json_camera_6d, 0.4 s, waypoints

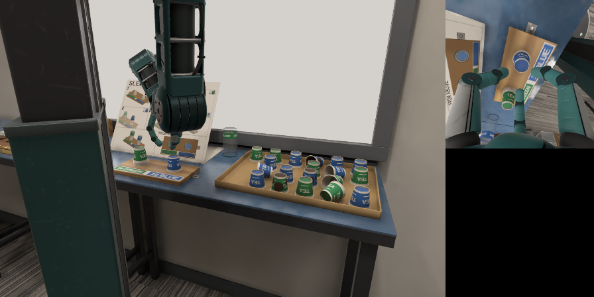R -165 -20 876, 1 95 32, -57 26 -78, 46, tips 0 -31 152, 27 16 152, -27 15 152. Base. Camera 356, -1 -95 -31
{"arm": {"position": [-0.165, -0.020, 0.876], "rotation": [0.821, 0.177, -0.543, -0.571, 0.265, -0.777], "gripper": 0.046, "thumb": [0.000, -0.031, 0.152], "index": [0.027, 0.016, 0.152], "middle": [-0.027, 0.015, 0.152]}, "base": [0.000, 0.000, 0.000]}

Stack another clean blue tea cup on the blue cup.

{"arm": {"position": [-0.050, 0.005, 0.834], "rotation": [0.507, 0.266, -0.820, -0.862, 0.167, -0.479], "gripper": 0.046, "thumb": [0.000, -0.031, 0.152], "index": [0.027, 0.016, 0.152], "middle": [-0.027, 0.016, 0.152]}, "base": [0.000, 0.000, 0.000]}
